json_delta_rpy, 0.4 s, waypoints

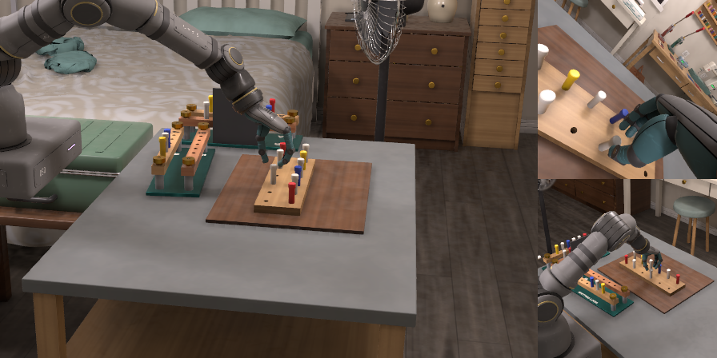R 602 126 78, -1 0 -100, 98 -20 -1, 23, tips 13 22 105, 18 58 105, 3 57 105. Base. Camera 834 -1588 662, -13 93 -34, 99 15 2

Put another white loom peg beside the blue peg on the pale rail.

{"arm": {"position": {"x": -0.4, "y": 0.8, "z": -25.6}, "grip": 0.10, "thumb": {"thumb_x": 0.1, "thumb_y": 8.0, "thumb_z": 0.0}, "index": {"index_x": 0.0, "index_y": -7.6, "index_z": 0.0}, "middle": {"middle_x": 0.0, "middle_y": -8.0, "middle_z": 0.0}}, "base": {"forward": -0.1, "left": 0.0, "turn_left": 0.0}}
